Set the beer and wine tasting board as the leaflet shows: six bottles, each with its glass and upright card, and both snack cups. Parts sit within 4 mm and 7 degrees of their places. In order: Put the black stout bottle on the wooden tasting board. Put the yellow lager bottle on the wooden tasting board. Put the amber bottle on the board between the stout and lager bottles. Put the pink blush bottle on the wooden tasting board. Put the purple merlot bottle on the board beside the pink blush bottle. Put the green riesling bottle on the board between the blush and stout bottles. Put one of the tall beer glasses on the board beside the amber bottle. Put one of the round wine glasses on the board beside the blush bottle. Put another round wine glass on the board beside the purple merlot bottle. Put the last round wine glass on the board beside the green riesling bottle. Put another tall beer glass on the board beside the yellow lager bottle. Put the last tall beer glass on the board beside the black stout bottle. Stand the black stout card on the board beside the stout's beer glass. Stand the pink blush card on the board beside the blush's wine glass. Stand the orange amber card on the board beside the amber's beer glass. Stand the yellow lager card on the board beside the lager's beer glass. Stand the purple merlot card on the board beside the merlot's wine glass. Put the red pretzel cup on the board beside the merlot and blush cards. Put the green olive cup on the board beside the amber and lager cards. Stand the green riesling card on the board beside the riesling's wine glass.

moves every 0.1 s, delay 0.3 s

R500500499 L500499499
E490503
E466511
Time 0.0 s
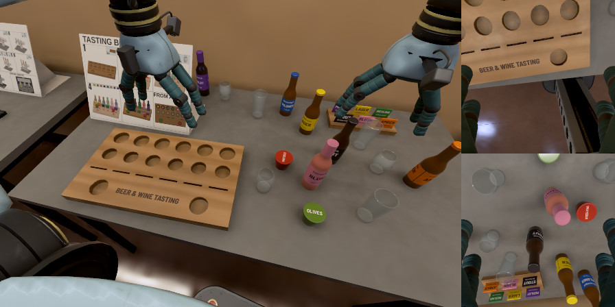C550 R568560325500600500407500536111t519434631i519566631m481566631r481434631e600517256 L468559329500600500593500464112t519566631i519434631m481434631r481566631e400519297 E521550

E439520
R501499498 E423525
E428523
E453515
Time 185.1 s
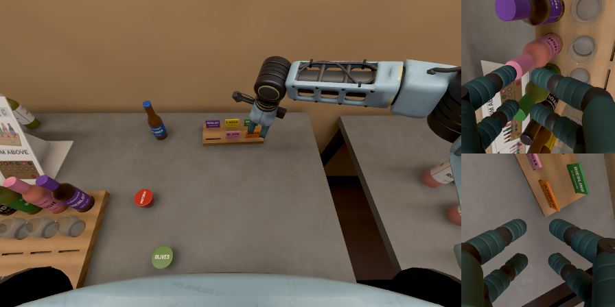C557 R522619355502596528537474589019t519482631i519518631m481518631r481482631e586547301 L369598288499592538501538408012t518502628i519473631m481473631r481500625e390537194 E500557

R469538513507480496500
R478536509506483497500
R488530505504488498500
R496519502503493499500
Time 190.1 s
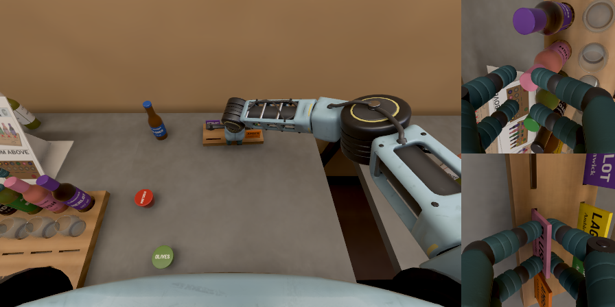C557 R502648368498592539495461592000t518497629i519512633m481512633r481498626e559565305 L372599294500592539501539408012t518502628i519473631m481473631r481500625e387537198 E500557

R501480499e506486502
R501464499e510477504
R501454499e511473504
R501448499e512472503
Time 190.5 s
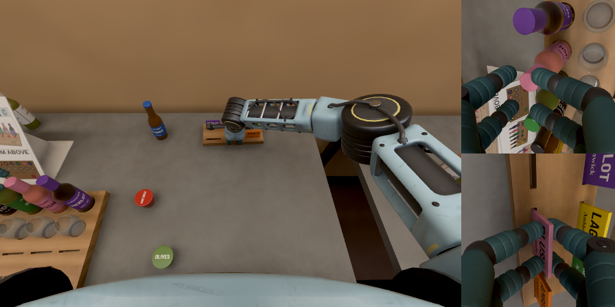C557 R502648367498592539495461592000t518498629i519512633m481512633r481499626e560565305 L372599294500592539501539408012t518502628i519473631m481473631r481500625e387537198 E500557

R501446499e510471502
R501452499
R501461499
R501476499
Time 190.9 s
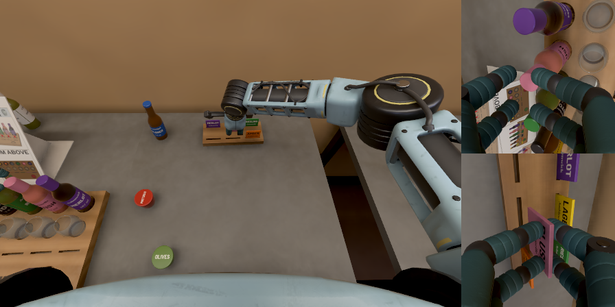C557 R502632367498592539495461592000t518498629i519512633m481513633r481499626e563556306 L372598294500592539501539408012t518502628i519473631m481473631r481500625e387537198 E500557

R501487499
hold
hold
hold
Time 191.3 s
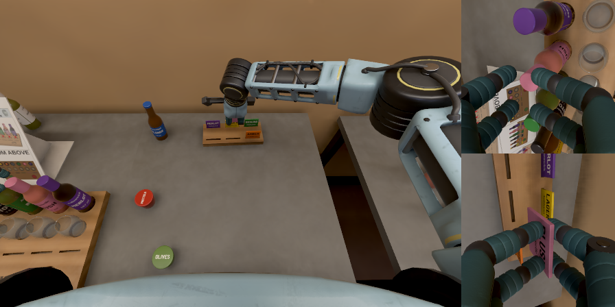C557 R502621367498592539495461592000t518498629i519512633m481513633r481499626e566550307 L372599294500592539501539408012t518502628i519473631m481473631r481500625e386537198 E500557

hold
B498504500
B496510500
B493518500
B490525500
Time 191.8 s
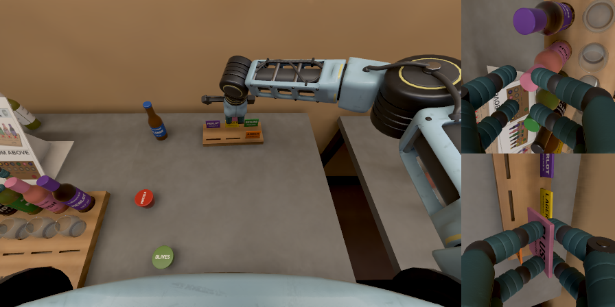C557 R502620367498592539495461592000t518498629i519512633m481513633r481499626e566549307 L372599294500592539501539408012t518502628i519473631m481473631r481500625e386537198 E500557

R497499499500500500500 B487532500
R498499499 B485539500
B482544499
B480549499
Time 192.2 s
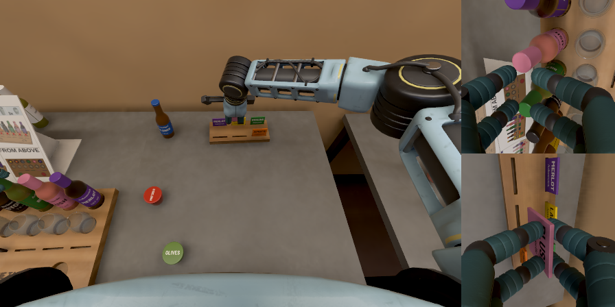C557 R502620367498592539495461592000t518498629i519512633m481513633r481499626e565549306 L371599294500592539501539408012t518502628i519473631m481473631r481500625e385537197 E500557

B479553500
B478556500
B476558500
B476560499
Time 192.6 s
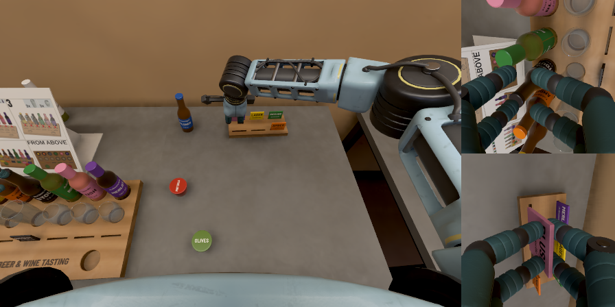C557 R502620367498592539495461592000t518498629i519512633m481513633r481499626e568549307 L372599294500592539501539408012t518502628i519473631m481473631r481500625e389537199 E500557

B476561499
B476560500
B476558500
B477556499
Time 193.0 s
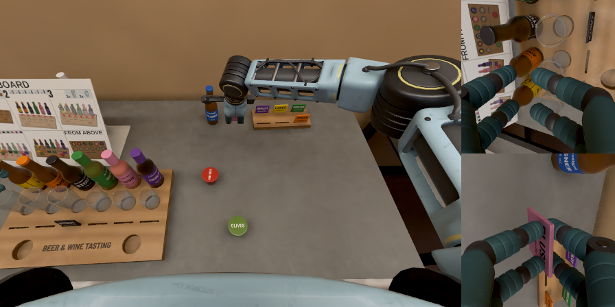C557 R502620368498592539495461592000t518498629i519512633m481513633r481499626e569549308 L372599294500592539501539408012t518502628i519473631m481473631r481500625e390537199 E500557

B479553499
B481549500
B482544500
B484538500
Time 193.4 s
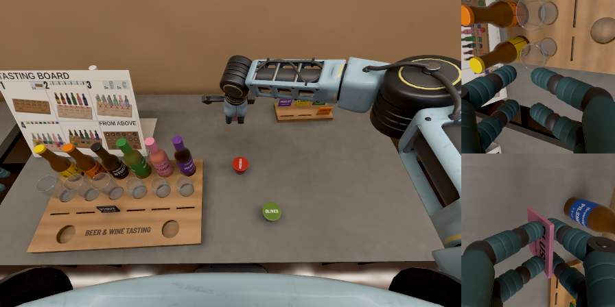C557 R502620368498592539495461592000t518498629i519512633m481513633r481499626e569550308 L372599294500592539501539408012t518502628i519473631m481473631r481500625e390537199 E500557

B487532500
B490525500
B493518500
B496511500
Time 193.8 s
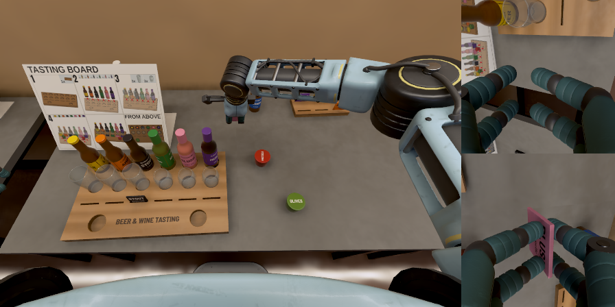C557 R503620368498592539495461592000t518498629i519512633m481513633r481499626e567550307 L372599294500592539501539408012t518502628i519473631m481473631r481500625e387537198 E500557

hold
hold
hold
hold
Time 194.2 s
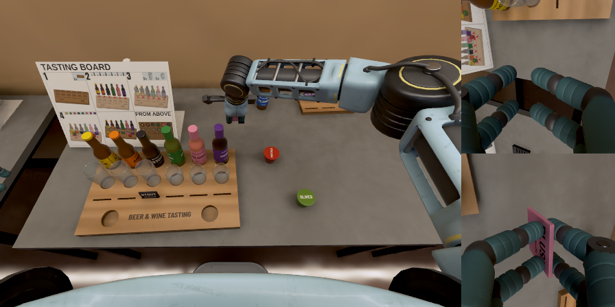C557 R503620368498592539495461592000t518498629i519512633m481513633r481499626e567550307 L373599294500592539501539408012t518502628i519473631m481473631r481500625e387537199 E500557

hold
hold
hold
hold
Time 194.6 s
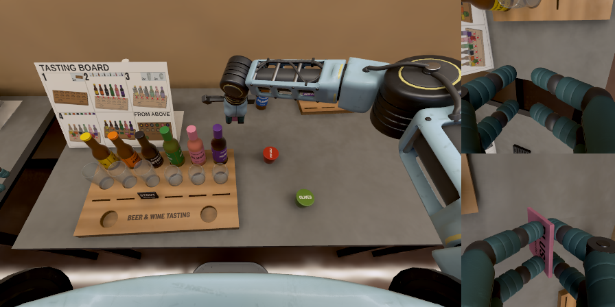C557 R502620368498592539496461592000t518498629i519512633m481513633r481499626e566549306 L372599294500592539501539408012t518502628i519473631m481473631r481500625e386537198 E500557

R505500487
R508500474500500501500
R512499457500500502500
R514499445500500503500e534493493
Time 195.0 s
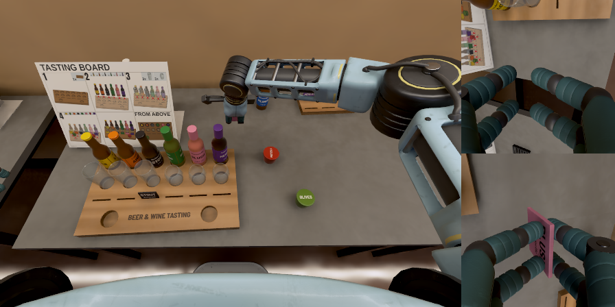C557 R502620367498592539495461592000t518498629i519512633m481513633r481499626e566549307 L372599294500592539501539408012t518502628i519473631m481473631r481500625e387537198 E500557

R515500437500500503500e535493491
R513501434500500503500e529493491
R506502433e518495494
R495502434499500502500
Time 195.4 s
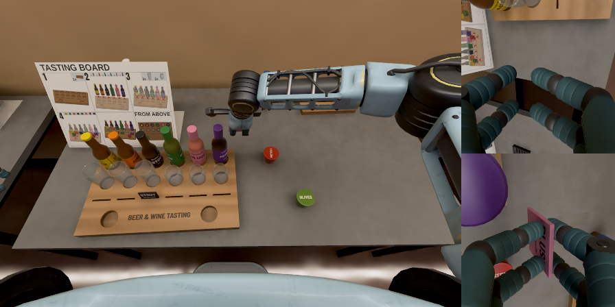C557 R506621353496592540496460592000t518498629i519512633m481513633r481499626e575548305 L372599294500592539501539408012t518502628i519473631m481473631r481500625e387537198 E500557

R479501439499500502500
R466502445499500503500
R454502454499500503500
R447503461500500503500e449509511
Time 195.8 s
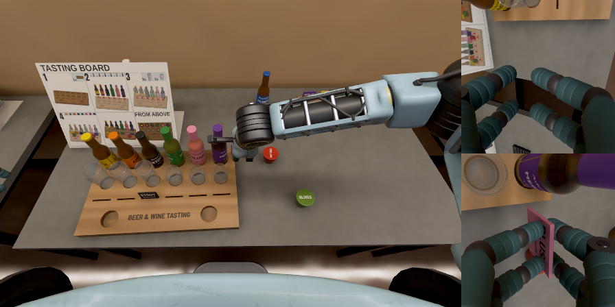C557 R507621334494591540497460591000t518498629i519512633m481513633r481499626e582546303 L372599294500592539501539408012t518502628i519473631m481473631r481500625e386537198 E500557

R444509467500500503500e443512508
R446518471500500503500 Le500502500
R454531476500500503500
R465541481500500503500
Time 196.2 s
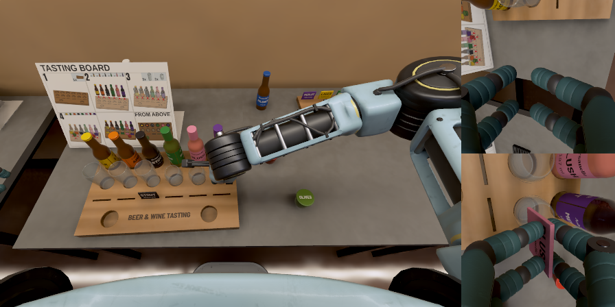C557 R491622317491591540498460592000t518498629i519512633m481513633r481499626e571549306 L372599294500592539501539408012t518502628i519473631m481473631r481500625e386536198 E500557

R479542488500500503500
R490536493
R498523497
hold
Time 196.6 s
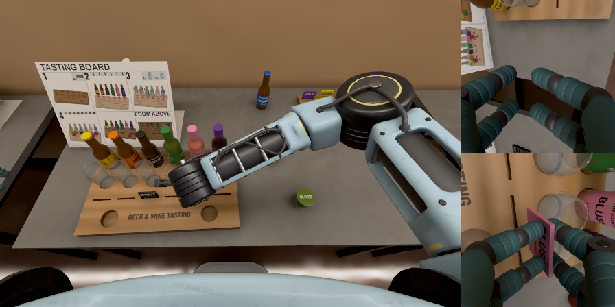C557 R476633309489591540500460592000t518498629i519512633m481513633r481499626e553556306 L372599294500592539501539408012t518502628i519473631m481473631r481500625e387537198 E500557

hold
hold
hold
hold
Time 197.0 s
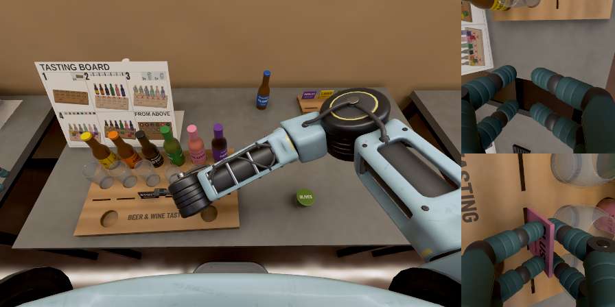C557 R474640308487591540500460592000t518498629i519512633m481513633r481499626e550562305 L372599294500592539501539408012t518502628i519473631m481473631r481500625e387537198 E500557

R502502500501500501500
R502504500
R502506500
R501506500501500500500
R502506500
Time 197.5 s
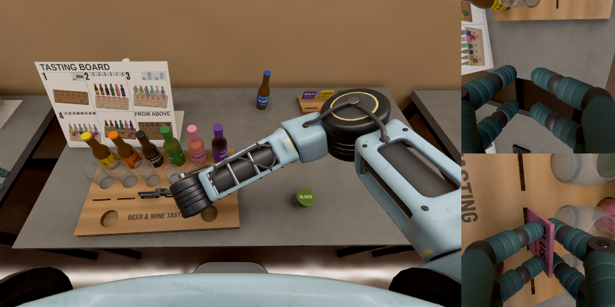C557 R474640309487591540500460592000t518498629i519512633m481513633r481499626e550562305 L372599294500592539501539408012t518502628i519473631m481473631r481500625e387537198 E500557

R503505499
R504504499500500499500
R502504499500500495500
R499504499501500491500
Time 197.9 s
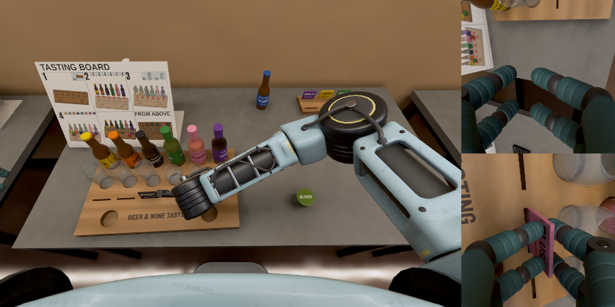C557 R474643309487590541501459591000t518498629i519512633m481513633r481499626e550564305 L372599294500592539501539408012t518502628i519473631m481473631r481500625e387537198 E500557

R497505499501500491500
R497505499501500492500
R498506499
R499506499e490501497
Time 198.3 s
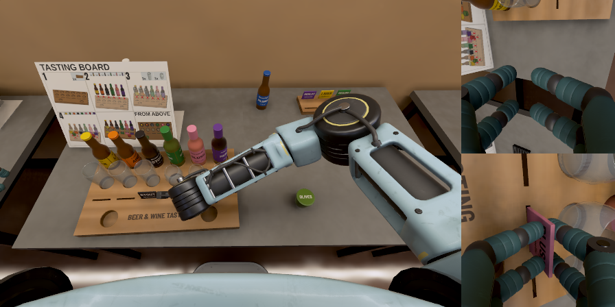C557 R475644309491591541499459591000t518498628i519512633m481513633r481499626e548564304 L372599294500592539501539408012t518502628i519473631m481473631r481500625e386537198 E500557

R500506499500500499500
R501504499
hold
hold
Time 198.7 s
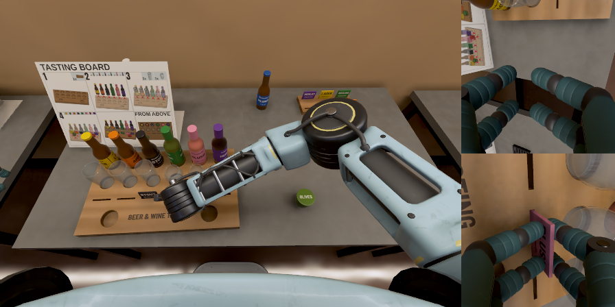C557 R474647309498591542496458591000t518498629i519512633m481513633r481499626e543565303 L372599294500592539501539408012t518502628i519473631m481473631r481500625e387537198 E500557

Rt501501499i500510500m500510500r500502499
Rt502501498i500508499m500509499r500502498
Rt502502498r500503498
Rt502501499i500507498m500509499
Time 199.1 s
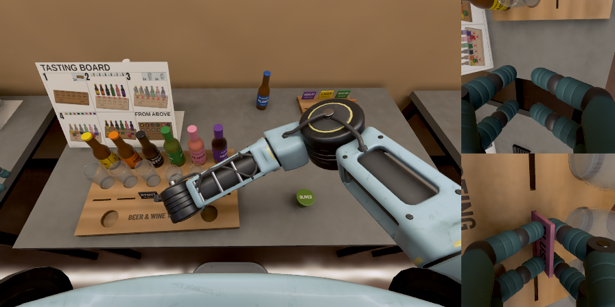C557 R474648309498591542496458591000t518498628i519513633m481513633r481499626e543566303 L372599294500592539501539408012t518502628i519473631m481473631r481500625e387537199 E500557

Ri500508500m500507501
Rt500500501i500506501m500504501
Rt498499502m500500501r500501500
Rt496498503i500501501r500500501
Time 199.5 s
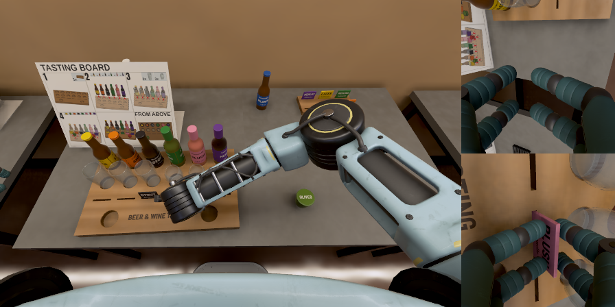C557 R474648309498591542496458591006t520499627i519522632m481523633r481501625e542566303 L372599294500592539501539408012t518502628i519473631m481473631r481500625e387537198 E500557

Rt495498502r500499501
Rt495499501r500498501
Rt499501499
Rt502501498
Rt504501498
